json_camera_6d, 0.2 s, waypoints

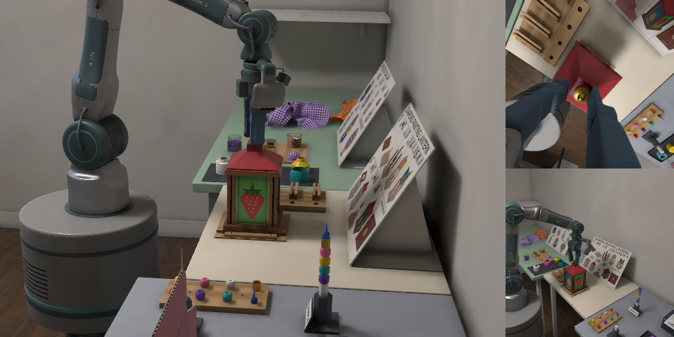R 9 -68 1598, -1 95 30, 26 29 -92, 35. Base. Camera 637, 1 -95 -30
{"arm": {"position": [0.009, -0.068, 1.598], "rotation": [0.967, -0.069, 0.246, 0.255, 0.292, -0.922], "gripper": 0.035}, "base": [0.000, 0.000, 0.000]}

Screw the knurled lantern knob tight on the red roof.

{"arm": {"position": [0.016, -0.069, 1.600], "rotation": [0.740, -0.198, 0.643, 0.673, 0.230, -0.703], "gripper": 0.035}, "base": [0.000, 0.000, 0.000]}
